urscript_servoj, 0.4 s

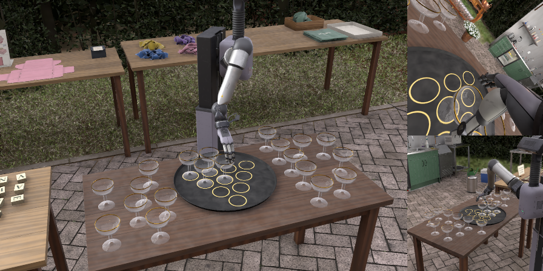R joints 142 44 -69 101 -67 32 62, 215 -621 136, 0 1 -100, 59 -81 0, 81, tips 12 -21 98, 18 100 98, 3 100 99, -11 100 95. Torso joints 773. Base. Camera 718 -2039 1055, -35 80 -48, 92 39 -3
servoj([2.4765, 0.7610, -1.1959, 1.7660, -1.1701, 0.5548, 1.0893])
rq_move(0)
set_thumb([0.012, -0.021, 0.098])
set_index([0.018, 0.100, 0.098])
set_middle([0.003, 0.100, 0.099])
set_ring([-0.011, 0.100, 0.095])
set_torso([0.773])
set_base([0.000, 0.000, 0.0000])

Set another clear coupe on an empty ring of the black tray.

servoj([2.5085, 0.6462, -1.2137, 1.9618, -1.2316, 0.7438, 0.8459])
set_index([0.018, 0.101, 0.098])
set_ring([-0.011, 0.100, 0.096])
set_base([0.000, 0.000, 0.0005])
